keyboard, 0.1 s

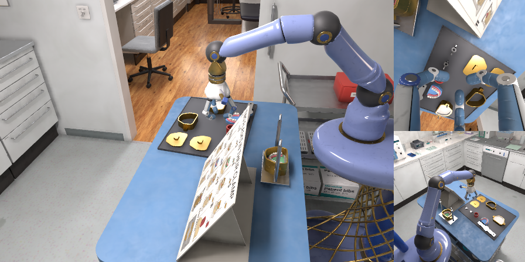R 54 627 990, 1 100 1, -96 1 29, 33, tips 0 -29 135, 19 11 131, -19 12 131. Base. Camera 779, -2 57 82, 100 4 0

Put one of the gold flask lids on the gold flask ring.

> a18 f14 w5 thumb 0 6 -1 index -1 0 0 middle 1 0 -1
